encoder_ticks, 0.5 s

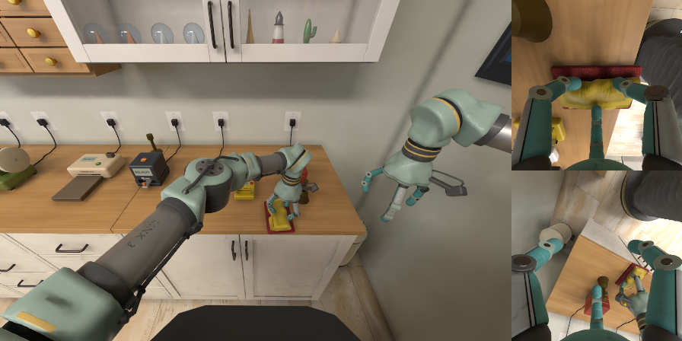R joints 108 62 -98 108 -118 116 97, 449 -349 216, 0 0 -100, 0 100 0, 105, tips 0 -64 147, 51 29 147, -51 29 147. L joints 85 -14 -103 44 -117 98 -119, 561 -102 39, 0 7 -100, -84 -54 -3, 53, tips 0 35 146, 30 -17 146, -30 -17 146. Torso joints 424. Camera 113 -3 591, 78 1 -63, 1 -100 0
3279,2751,930,3276,700,3371,3153,105,0,-64,147,51,29,147,-51,29,147,3013,1890,882,2546,714,3163,697,53,0,35,146,30,-17,146,-30,-17,146,424

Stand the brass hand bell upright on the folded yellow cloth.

3277,2748,930,3274,700,3370,3155,74,0,-48,147,38,22,147,-38,22,147,3092,1954,896,2670,735,3211,725,52,0,34,146,30,-18,146,-30,-17,146,424
